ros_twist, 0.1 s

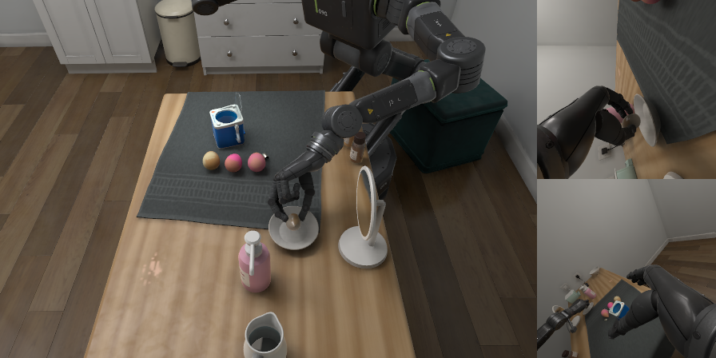R 481 -148 319, 27 89 -36, 96 -29 0, 96, tips 15 -12 123, 21 106 124, 4 106 125, -13 107 122, -28 104 102. L 742 406 61, 51 53 -67, -72 69 0, 20, tips 16 -29 124, 23 -64 125, 6 -64 125, -10 -41 62, -21 -40 56. Camera 1149 762 751, -47 -50 -73, -71 70 -2

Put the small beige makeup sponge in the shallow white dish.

right_twist: {linear: {x: 0.000, y: 0.000, z: 0.000}, angular: {x: 0.00, y: 0.00, z: 0.00}}
right_gripper: {position: 0.096}
right_thumb: {thumb_x: 0.000, thumb_y: 0.000, thumb_z: 0.000}
right_index: {index_x: 0.000, index_y: 0.000, index_z: 0.000}
right_middle: {middle_x: 0.000, middle_y: 0.000, middle_z: 0.000}
right_ring: {ring_x: 0.000, ring_y: 0.000, ring_z: 0.000}
right_little: {little_x: 0.000, little_y: 0.000, little_z: 0.000}
left_twist: {linear: {x: 0.005, y: 0.008, z: -0.045}, angular: {x: 0.00, y: 0.00, z: 0.00}}
left_gripper: {position: 0.017}
left_thumb: {thumb_x: 0.000, thumb_y: 0.000, thumb_z: 0.000}
left_index: {index_x: 0.000, index_y: 0.000, index_z: 0.000}
left_middle: {middle_x: 0.000, middle_y: 0.000, middle_z: 0.000}
left_ring: {ring_x: 0.000, ring_y: 0.000, ring_z: 0.000}
left_little: {little_x: 0.000, little_y: 0.000, little_z: 0.000}
